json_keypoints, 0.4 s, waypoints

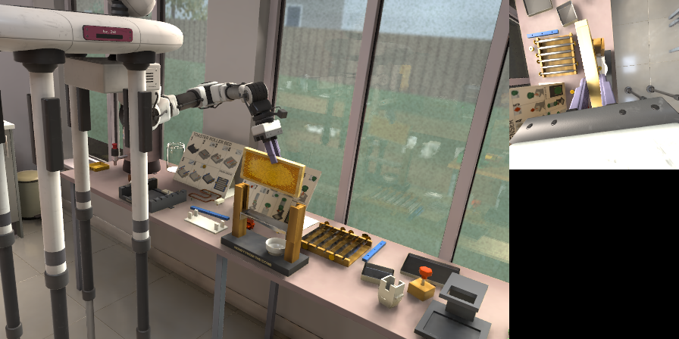R 470 -399 351, 4 -43 -90, -100 -10 1, 20. Base. Camera -623 -1099 733, 77 55 -31, 60 -79 8
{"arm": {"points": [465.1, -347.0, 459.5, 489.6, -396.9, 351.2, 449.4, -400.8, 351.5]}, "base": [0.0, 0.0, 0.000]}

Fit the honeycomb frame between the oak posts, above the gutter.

{"arm": {"points": [468.5, -348.8, 453.6, 482.9, -400.4, 344.9, 449.4, -399.2, 345.1]}}
